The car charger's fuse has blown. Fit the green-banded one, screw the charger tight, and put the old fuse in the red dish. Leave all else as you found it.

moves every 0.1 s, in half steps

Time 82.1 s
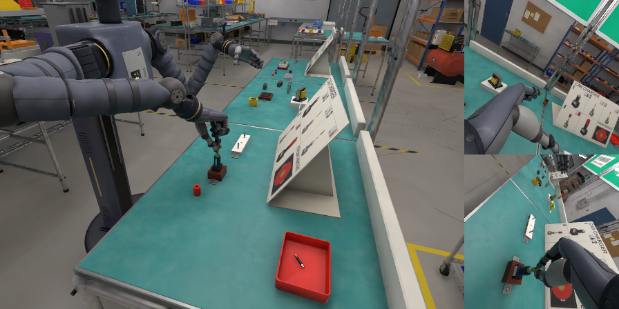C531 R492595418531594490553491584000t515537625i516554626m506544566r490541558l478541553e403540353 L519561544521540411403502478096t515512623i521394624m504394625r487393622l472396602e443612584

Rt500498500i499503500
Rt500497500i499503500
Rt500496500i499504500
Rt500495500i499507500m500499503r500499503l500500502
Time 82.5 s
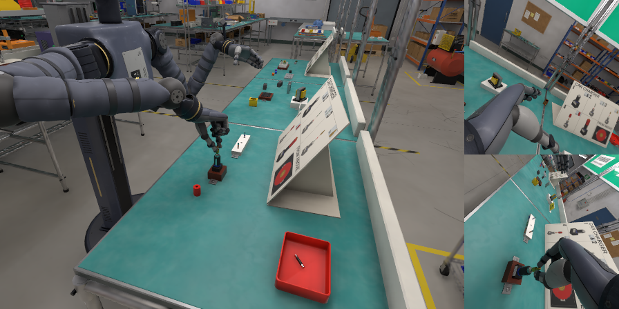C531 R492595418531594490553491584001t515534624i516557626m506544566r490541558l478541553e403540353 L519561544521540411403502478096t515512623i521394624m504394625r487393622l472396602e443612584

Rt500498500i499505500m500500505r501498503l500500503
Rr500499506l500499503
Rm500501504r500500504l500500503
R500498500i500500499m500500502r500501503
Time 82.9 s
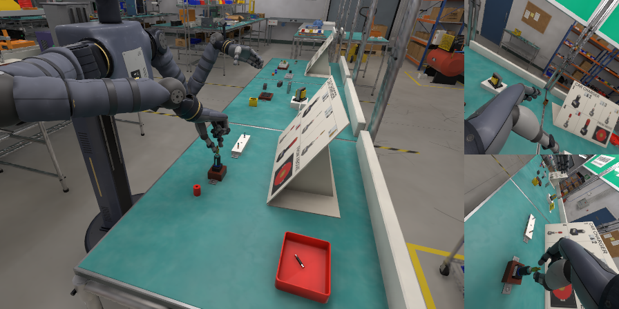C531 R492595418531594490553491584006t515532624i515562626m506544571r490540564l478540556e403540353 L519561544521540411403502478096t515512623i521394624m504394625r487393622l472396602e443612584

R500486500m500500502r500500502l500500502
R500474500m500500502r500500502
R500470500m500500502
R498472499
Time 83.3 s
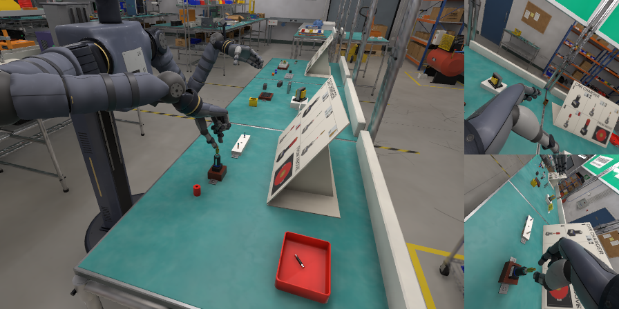C531 R492591418532594490553491584006t515532624i515562625m506544573r490540566l478540558e403539353 L519561544521540411403502478096t515512623i521394624m504394625r487393622l472396602e443612584

R498484499l501499501
R500494500
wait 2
Rt500498500i500502501m500500501
Rt500489502i500513503m499501510
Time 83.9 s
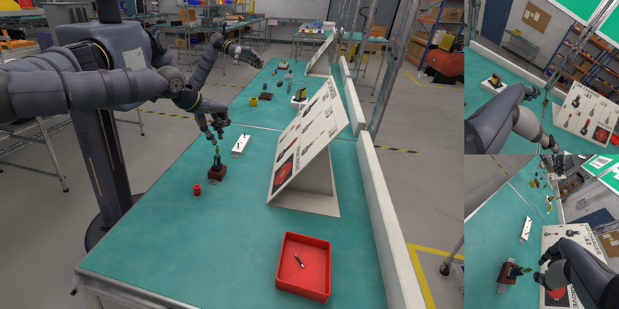C531 R492589417531594490553491584006t515532624i515562625m506544574r490540566l479539559e403539353 L519561544521540411403502478096t515512623i521394624m504394625r487393622l472396602e443612584

Rt500474502i503527502m498512532
Rt500464500i505533500m498540547
Rt500466497i505528497m500554540
Ri506518496m502549518
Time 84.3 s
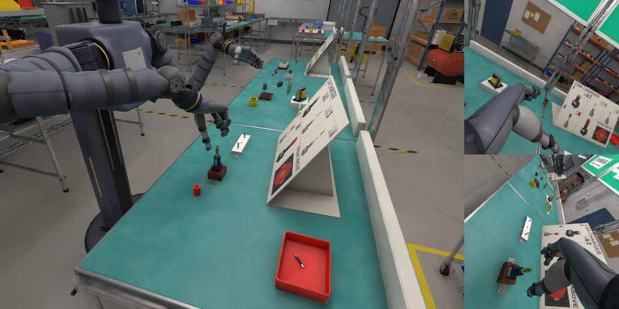C531 R492589417531594490553491584075t515497626i520597627m504577623r490540566l479539559e403539353 L519561544521540411403502478096t515512623i521394624m504394625r487393622l472396602e443612584

Rm502528503
Rm501512499
hold
Rm500502500
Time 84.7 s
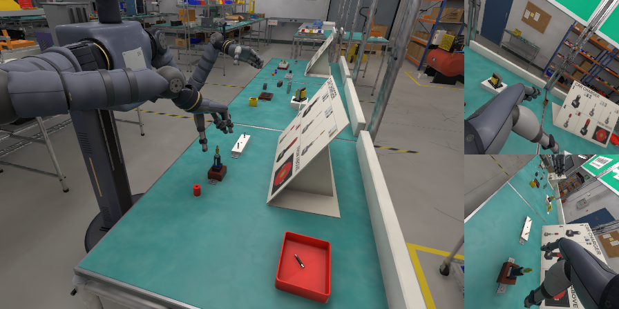C531 R492589417531594490553491584096t515488623i523601626m506605625r490540566l479539559e403539353 L519561544521540411403502478096t515512623i521394624m504394625r487393622l472396602e443612584

R496496489500496504500t500513502i501495500m500491500
R486490472500488509500t500517502i500491500m500488500
R473492451501480513500t500515501m500489500
R460500432501474518500t500510500i500497498m500488500
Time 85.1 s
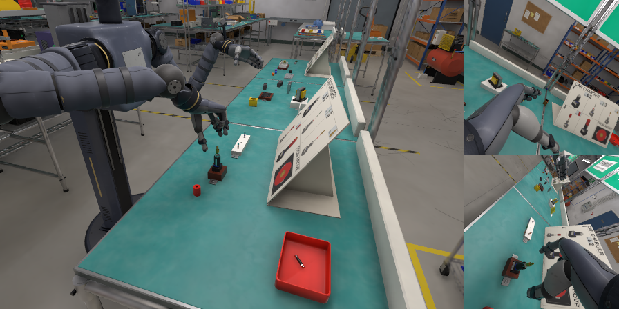C531 R490588414528596492548493587079t515501625i523593627m506596625r490540566l479539559e399540353 L519561544521539411403502478096t515512623i521394624m504394625r487393622l472396602e443612584

R459516428501468522500t500509500i500494499m500488500
R465540439501466522500t500513500i500491500m500488500
R476564455501466522500i500489500m500488500e523502501
R485584465500466524500t500509500i500490500m500488500e540502502
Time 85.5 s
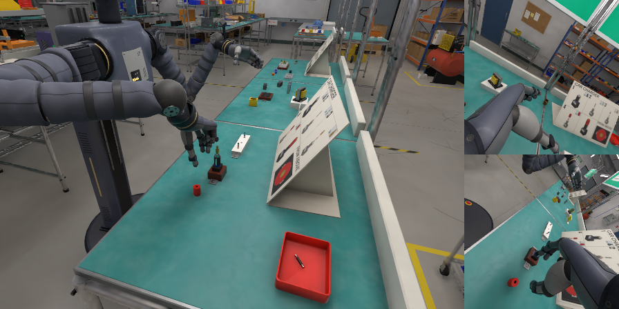C531 R481595399513599499525498597051t515516625i523583626m506581626r490540566l479539559e398541353 L519561544521540411403502478096t515512623i521394624m504394625r487393622l472396602e443612584

R490584474499470522500t500508500i500489500m500493500e549506504
R492570483499478517500t500502500i500490500m500495500
R494542489500486511500t500503500i500494500m500497500
R495518496t500503499i500498499m500497499
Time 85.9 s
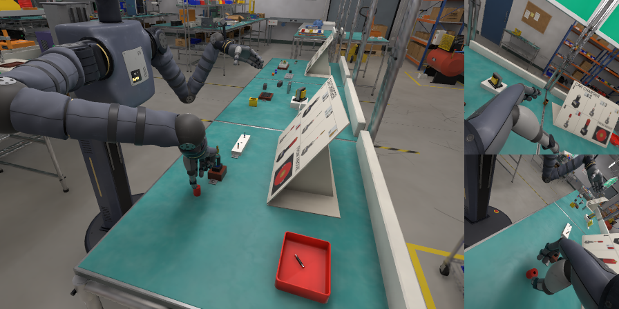C531 R479610395500600500508500600035t515521625i523571626m506572625r490540566l479539559e406543353 L519561544521540411403502478096t515512623i521394624m504394625r487393622l472396602e443612584

Rt501508498i500498499m500496499r500500497l500500498
Rt500501500i500499500m500499500r500501500l500500501
Rr500500501l500500501
R503504499r500500501
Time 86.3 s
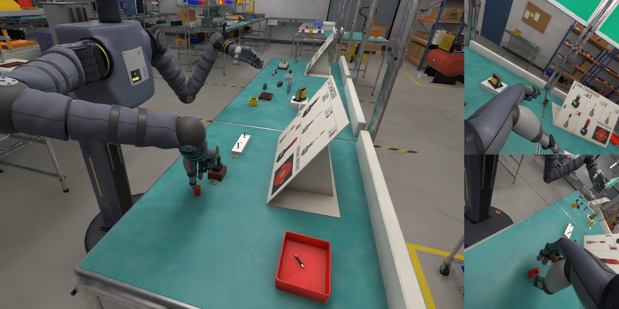C531 R479610395500600500507500600030t515525624i523570625m506569625r490541566l479539559e407543354 L519561544521540411403502478096t515512623i521394624m504394625r487393622l472396602e443612584

R504514495
R504520495
R502522496
R502520496
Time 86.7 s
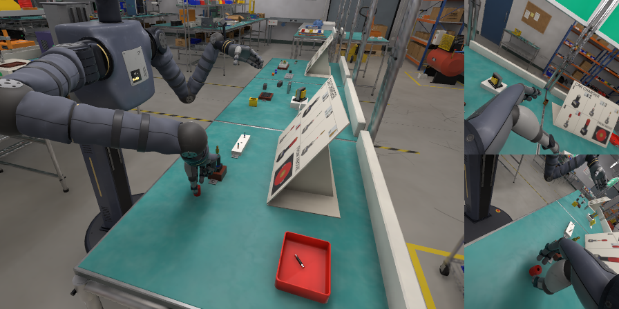C531 R479614394500600500507500600031t515524625i523570626m506570625r490540566l479539560e408544354 L519561544521540411403502478096t515512623i521394624m504394625r487393622l472396602e443612584

R501518498
R500512500
hold
hold
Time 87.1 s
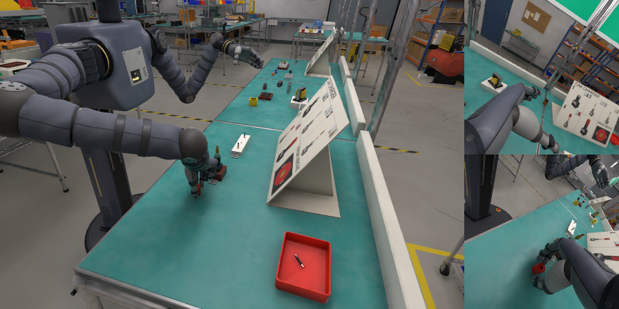C531 R479617394500600500507500600031t515524625i523570626m506570625r490540566l479539560e408545354 L519561544521540411403502478096t515512623i521394624m504394625r487393622l472396602e443612584

Rt500506500i500495500m500496500
Rm500495500
Rt500506500i500494500m500495500
Rt500505500i500494500m500495500
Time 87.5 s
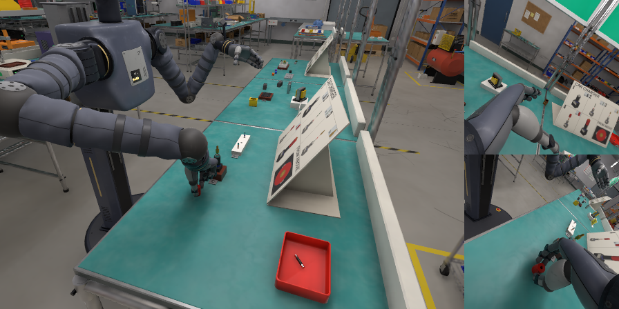C531 R479617394500600500507500600020t515530625i523565626m506565625r490540566l479539560e408545354 L519561544521540411403502478096t515512623i521394624m504394625r487393622l472396602e443612584

Rt500505500i500494500m500495500
Rt500505500i500494500m500495500
Rt500501500i500499500m500495500
Rt500505498i500497499m500499499
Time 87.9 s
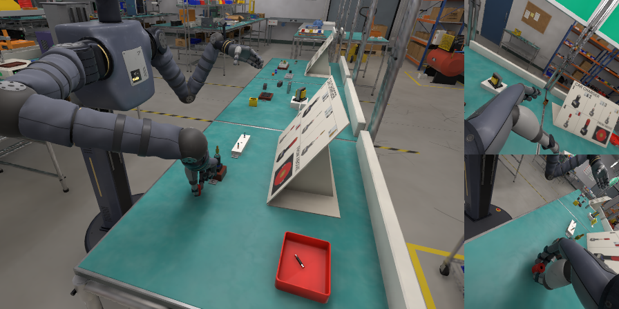C531 R479617394500600500507500600015t515531625i524561626m506561626r490540566l479539560e408545354 L519561544521540411403502478096t515512623i521394624m504394625r487393622l472396602e443612584

Rt501509497i499496498m500498498r500500498l500500498
Rt501514496i499494498m500496498r500500497l501500497
R500498500i499494498m500495498
R501484503500498500500i499493498r500500497l501501497
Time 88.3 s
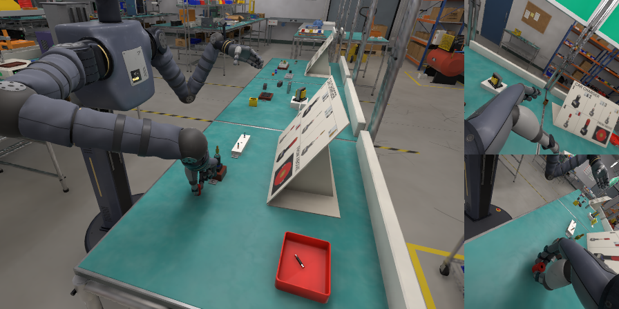C531 R479617394500600500507500600013t515533624i524561626m506561625r490540563l479539557e408545354 L519561544521540411403502478096t515512623i521394624m504394625r487393622l472396602e443612584

R503466503500496500500r500500497
R505444509500488500500l500500498
R508428517500480500500r500500497l500500498e517474505
R512414523500474500500
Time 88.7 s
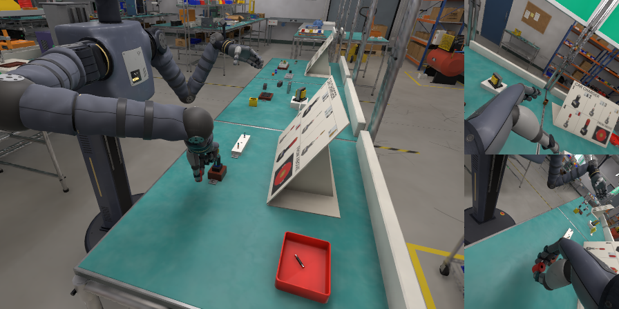C531 R481603396500600500496500600013t515533624i524561626m506561625r490540560l479540554e410542354 L519561544521540411403502478096t515512623i521394624m504394625r487393622l472396602e443612584

R516406529500472500500r500501497l500501498
R522414540500470500500
R530430552499468502500
R539456567499468502500r500501498l500501498
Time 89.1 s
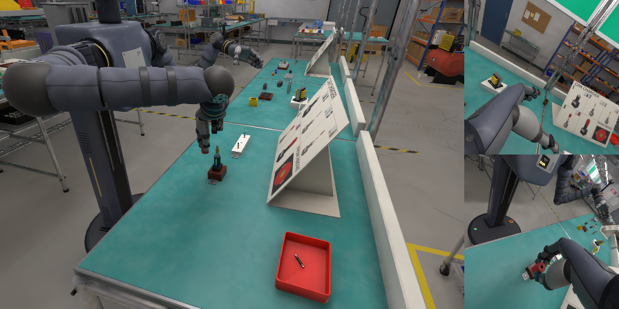C531 R485588404500600500477500597013t515533624i524561626m506561625r490541558l479541553e420536357 L519561544521540411403503478096t515512623i521394624m504394625r487393622l472396602e443612584

R545482576500470500500e584484537
R536506562500478500500e568488534
R521518537500484500500r499502499
R506516516
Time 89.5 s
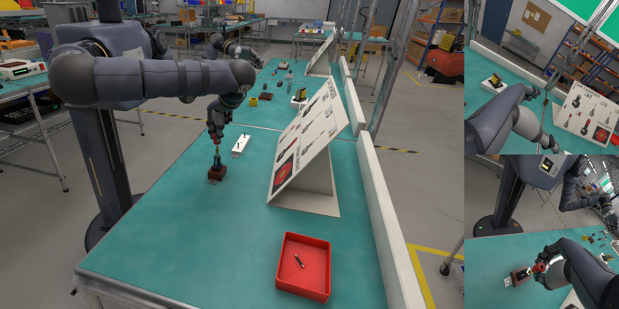C531 R492587417500600499460501592013t515533624i524561626m506561625r490542556l478542551e435534364 L519561544521539411403502478096t515512623i521394624m504394625r487393622l472396602e443612584

hold
R500500500
hold
R500502500
R501512498
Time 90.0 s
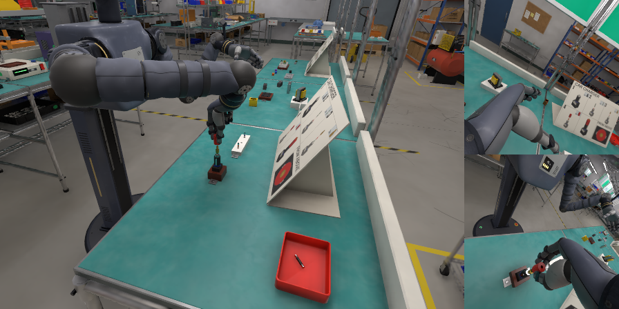C531 R493588417500600500459500591013t515533624i524560626m506561625r490543556l478542551e435535365 L519561544521540411403502478096t515512623i521394624m504394625r487393622l472396602e443612584

R499522497
R499526497
R500526500
R500524500
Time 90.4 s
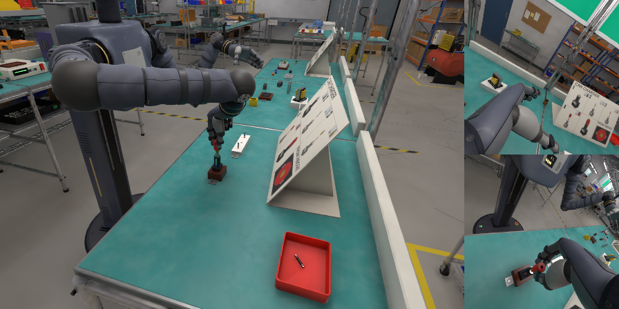C531 R492593417500600500459500591013t515533624i524560626m506561625r490543556l478542551e435537364 L519561544521540411403502478096t515512623i521394624m504394625r487393622l472396602e443612584

R500520500
R500514500
R500510500
R500508500
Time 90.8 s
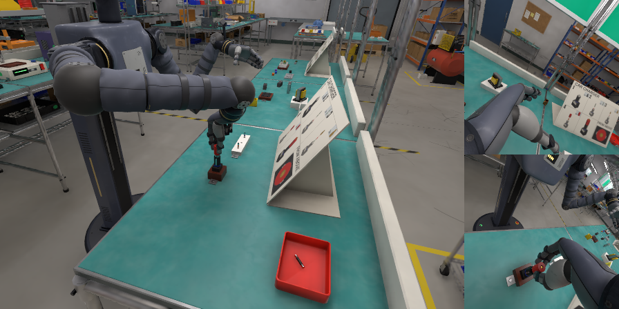C531 R493597417500600500459500591013t515533624i524560626m506561625r490543556l478542551e436538364 L519561544521540411403502478096t515512623i521394624m504394625r487393622l472396602e443612584

R500506500
hold
hold
hold
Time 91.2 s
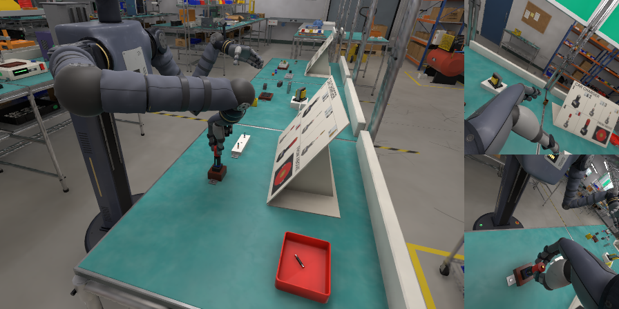C531 R493597417500600500459500591013t515533624i524560626m506561625r490543556l478542551e436539364 L519561544521540411403502478096t515512623i521394624m504394625r487393622l472396602e443612584

R500500500500544500500t502512496m500494497e463496480
R500502500500588500500i499492497
R497500497500608500500e411492459
R496500498501608498500t502513496
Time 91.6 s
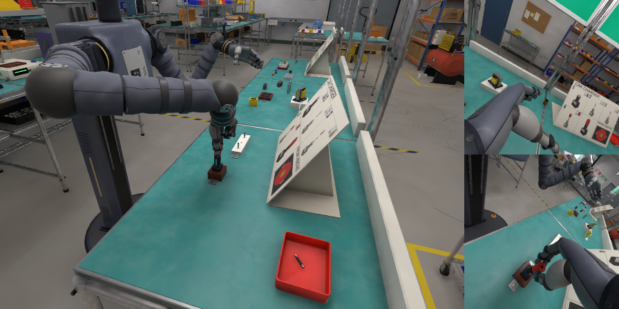C531 R493598417500600499499501600012t515533624i524560625m507561625r490543556l478542551e424538359 L519561544521540411402502478096t515512623i521394624m504394625r487393622l472396602e442612584

R499500502501596498500i498494498e431478479
R501500503501584498500
R502500501501576498500
R500500500501572498500e474484495
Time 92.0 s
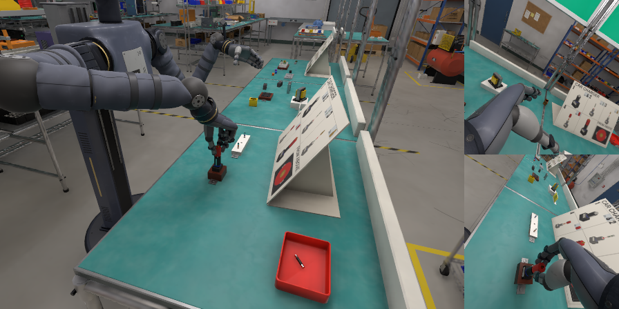C531 R493598417500600499567501574013t515533624i523560625m507560625r490543556l478542551e413534355 L519561544521539411403502478096t515512623i521394624m504394625r487393622l472396602e443612584

R498500499500570500500e490474502
R499500502500568500500
R501500503500570500500
R502500501500574500500
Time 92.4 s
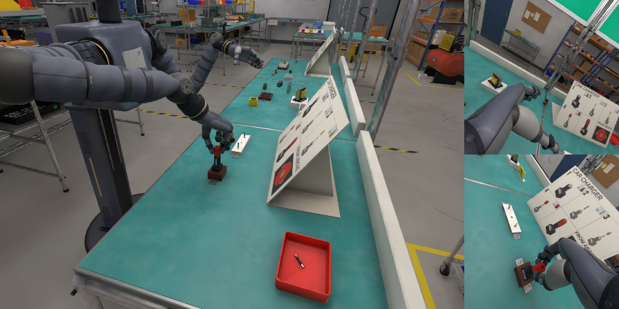C531 R492598417499600499595501532013t515533624i523560625m507560625r490543556l478542551e412531356 L519561544521539411403502478096t515512623i521394624m504394625r487393622l472396602e443612584

R501500498501578498500
R502500501501588498500e560482522
R502500501500598500500
R502500501500606500500
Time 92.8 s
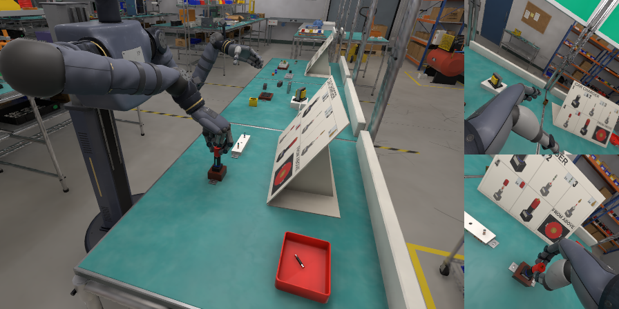C531 R492598417500600500595500470013t515533624i523560625m507560625r490543556l478542551e424528360 L519561544521540411403503478096t515512623i521394624m504394625r487393622l472396602e443612584

R502500501500610500500e605484559
R502500501499610502500
R500500500499604502500t502511497i499495499m499496499e588494564
R499500502499572502500t501504499i500498499m500498499
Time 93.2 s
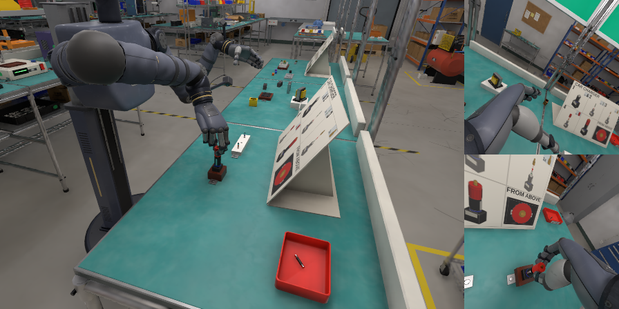C531 R493598417501600501546500411013t515533624i523560625m506561625r490543556l478542551e443526372 L519561544521540411403502478096t515512623i521394624m504394625r487393622l472396602e443612584

Rt500499500i500501500m500501500
R498500499499472502500t500498500i500502500m501502500
R499500497499424502500t500497500i500503500m500503500
R498500499499402502500t500496500i500504500m500504500e424504445
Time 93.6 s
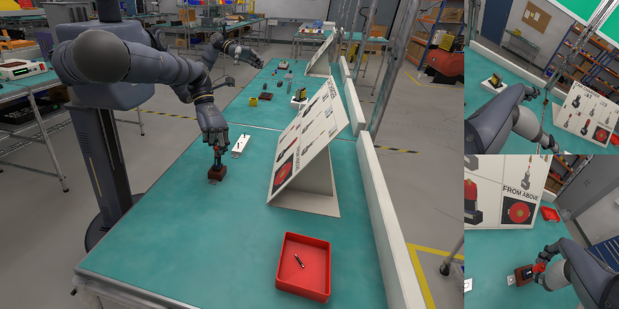C531 R493598417500600500557500418017t515530625i524563626m507563625r490543556l478542551e441526370 L519561544521539411403502478096t515512623i521394624m504394625r487393622l472396602e443612584

R498500499500396500500t500494500i500506500m500506500r500499502l500499501
R498500499500396500500t500496500m500504500r500498506l501498505e401512446
R498498499500396500500r500498504l500499504
R499498502503404499500r500499507l500499503
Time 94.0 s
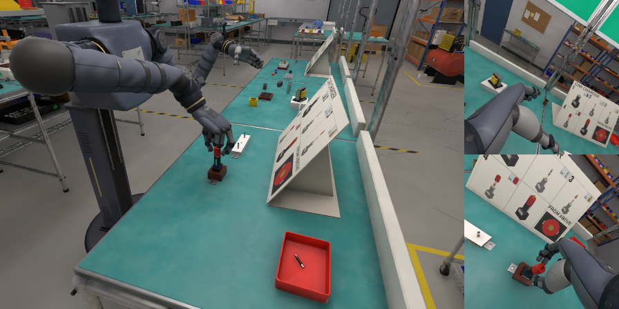C531 R493598417499600499598501480028t515525625i524568626m507568625r490541560l478540555e422529359 L519561544521539411402502478096t515512623i521394624m504394625r487393622l472396602e443612584

R500500500503414499500r500499505l501498503e437504479
R501500498503420499500r500499505l501498503
R500498500502426501500r500500502
R500500500502432501500r500500501l500500501
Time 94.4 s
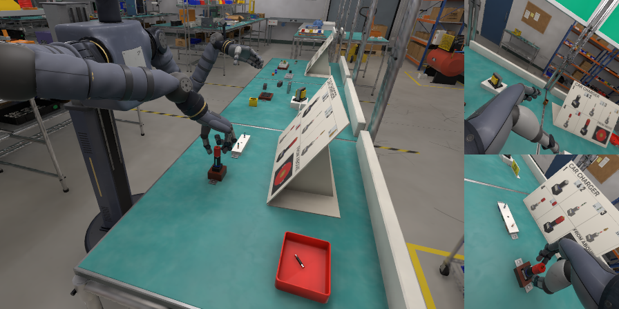C531 R492598417499600499592501538028t515525625i524569626m507568625r490540566l479538558e412529356 L519561544521540411403502478096t515512623i521394624m504394625r487393622l472396602e443612584

R503498499501434498500m500501501l500501501e499520497
R503498499501432498500e506540496
R501500498503430499500l500501501e514550497
R501500498500424500500e528552501
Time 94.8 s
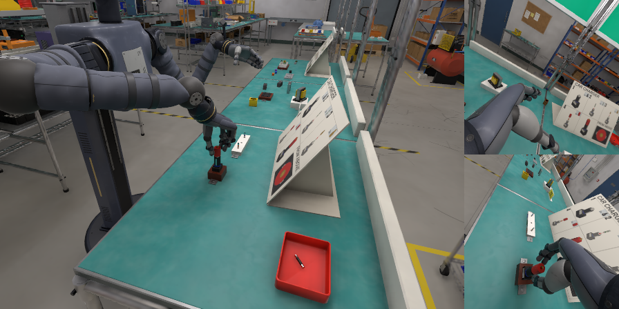C531 R493598417500600500563501578029t515525625i524569626m507569626r490540566l478539559e413536355 L519561544521540411403502478096t515512623i521394624m504394625r487393622l472396602e443612584

R500500500500410500500
R499502502500400500500
R501500503500396500500
R502500501500396500500e584504538 Le502500501
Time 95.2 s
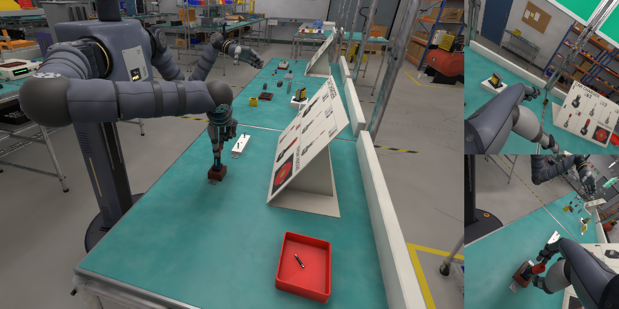C531 R492598417500600500498500600029t515525625i524569626m507569626r490540566l478539559e426542359 L519561544521540411403502478096t515512623i521394624m504394625r487393622l472396602e442612583

R500500500500396500500
R500498500500396500500
R500498500497396501500e579486554 Le502500501
R502500501498396499500t500506500i500494500m500494500
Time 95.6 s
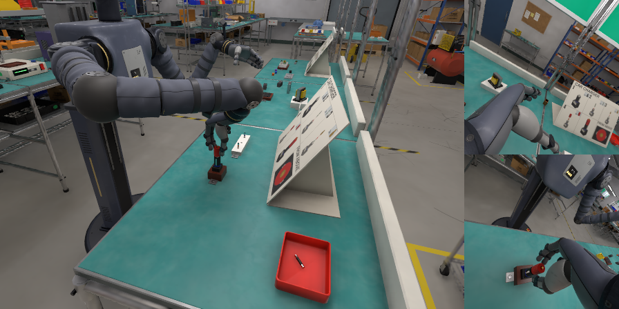C531 R492598417500600501430499571029t515525625i524569626m507569626r490540566l478539559e443542369 L519561544521540411403502478096t515512623i521394624m504394625r487393622l472396602e442612584

R503498499496396498500e562482553
R501500498496412500500i500494500m500494500e546478544
R501498498496450500500t500505500i500494500m500494500
Rt500505500i500494500m500494500
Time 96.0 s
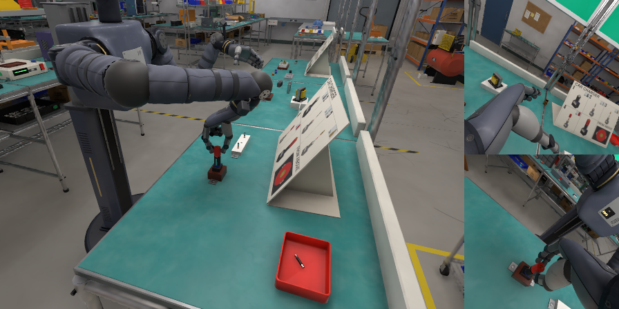C531 R493598418500600501402500521017t515530625i524563626m507563626r490540566l478539559e452539377 L519561544521539411403502478096t515512623i521394624m504394625r487393622l472396602e443612584

R499500497t500500499i500499499m500494499
Rt500504499i499497499m500498499
Rt501510497i499495498m500497498r500500499l501500499
Rt501513497i499494499r500500497l501500497
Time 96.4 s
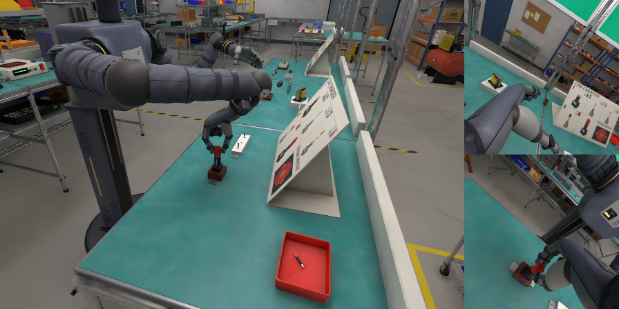C531 R493597417500600500402500519015t515530625i524561626m507559626r490540566l478539559e452539378 L519561544521540411403502478096t515512623i521394624m504394625r487393622l472396602e443612584

R500500500500518500500m499496498
R500500500500560500500t501510497r500500497e475502476
R499500497500596500500t501510497r500500497l501501498
R499500497501610498500t501511497i499493498m500495498l501501498e434502445
